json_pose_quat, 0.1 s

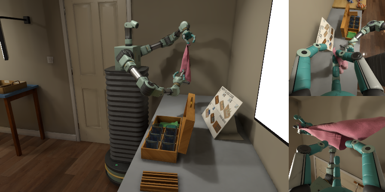R 511 -3 344, 19 84 50, -41 53 -74, 52, tips 0 -34 147, 29 17 146, -29 17 147. L 564 39 600, 20 -74 -64, -80 -50 33, 20, tips 0 5 144, 33 -19 147, -7 -8 145. Base. Camera 573 -1774 670, -21 93 -29, 98 22 -1
{"right": {"position": [0.511, -0.003, 0.344], "rotation": [0.855, -0.464, 0.186, 0.137], "gripper": 0.052, "thumb": [0.000, -0.034, 0.147], "index": [0.029, 0.017, 0.146], "middle": [-0.029, 0.017, 0.147]}, "left": {"position": [0.564, 0.039, 0.600], "rotation": [0.325, 0.822, -0.381, 0.269], "gripper": 0.020, "thumb": [0.000, 0.005, 0.144], "index": [0.033, -0.019, 0.147], "middle": [-0.007, -0.008, 0.145]}, "base": [0.000, 0.000, 0.000]}

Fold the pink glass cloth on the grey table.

{"right": {"position": [0.514, 0.010, 0.352], "rotation": [0.857, -0.465, 0.179, 0.133], "thumb": [0.000, -0.034, 0.146], "index": [0.030, 0.017, 0.147], "middle": [-0.030, 0.017, 0.147]}, "left": {"position": [0.564, 0.039, 0.601], "gripper": 0.005, "thumb": [0.000, -0.002, 0.140], "index": [0.033, -0.018, 0.146], "middle": [0.002, 0.001, 0.138]}, "base": [0.000, 0.000, 0.001]}
